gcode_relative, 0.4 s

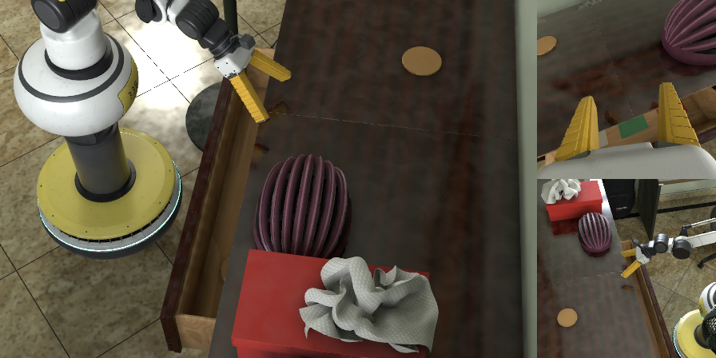R 601 -232 1002, 68 -16 -72, -22 -98 1, 111. Camera 795 -1434 2367, -11 58 -81, 99 16 -1

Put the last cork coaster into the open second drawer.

G91 G1 X78.3 Y56.6 Z1.0 A-0.5 B-1.6 C6.8 S111.0
